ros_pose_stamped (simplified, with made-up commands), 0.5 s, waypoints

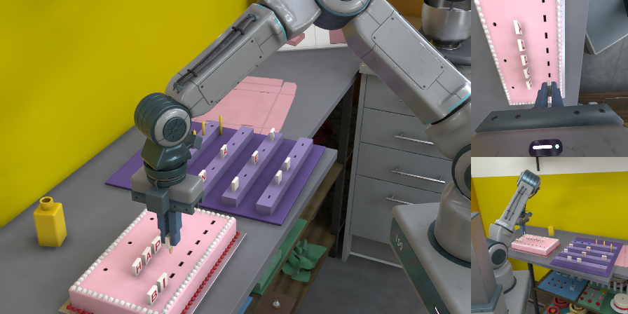R 598 -39 134, 0 0 -100, -87 49 0, 7. Base. Camera 599 847 804, -11 -86 -50, -99 13 0
pose: {position: {x: 0.5977, y: -0.0390, z: 0.1340}, orientation: {x: 0.503, y: -0.864, z: 0.000, w: 0.003}}
gripper: {position: 0.0067}
base: {forward: 0.0000, left: 0.0000, turn_left: 0.000}

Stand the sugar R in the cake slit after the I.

pose: {position: {x: 0.5994, y: -0.0359, z: 0.0864}, orientation: {x: 0.504, y: -0.864, z: 0.000, w: 0.003}}
gripper: {position: 0.0061}
